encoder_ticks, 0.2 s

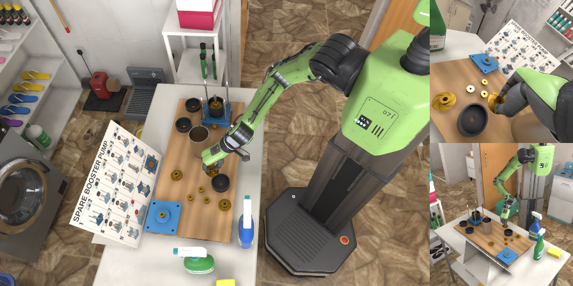R joints -25 38 116 -59 55, 371 -366 137, 6 -6 -100, 87 -48 8, 8, tips 15 30 124, 15 63 125, 7 45 63, -10 44 55. Torso joints 909. Base. Camera 676 86 1169, -32 -44 -84, -74 67 -7
1768,2475,3365,1372,2670,8,15,30,124,15,63,125,7,45,63,-10,44,55,909,0,0,2048

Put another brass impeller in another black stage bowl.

1773,2400,3324,1412,2590,0,15,41,121,17,52,122,7,45,63,-10,44,55,909,0,0,2048
